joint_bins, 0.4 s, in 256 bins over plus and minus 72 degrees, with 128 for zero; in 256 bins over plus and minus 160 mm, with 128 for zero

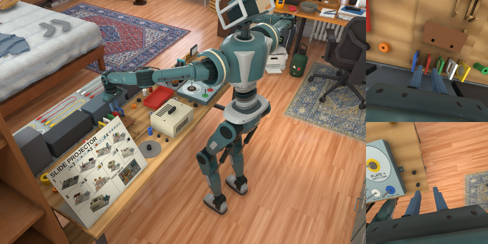R joints 73 85 -79 101 -93 84 0, 390 -474 152, 0 0 -100, 26 -96 0, 31. L joints 97 65 -122 63 105 -68 10, 474 547 93, 0 0 -100, -26 97 0, 24. Torso joints 447. Base. Camera -797 1195 1201, 55 -51 -67, -69 -73 -1

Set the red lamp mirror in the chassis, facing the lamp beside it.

128 128 128 128 128 128 128 71 125 127 128 127 129 130 127 55 128 128 128 128
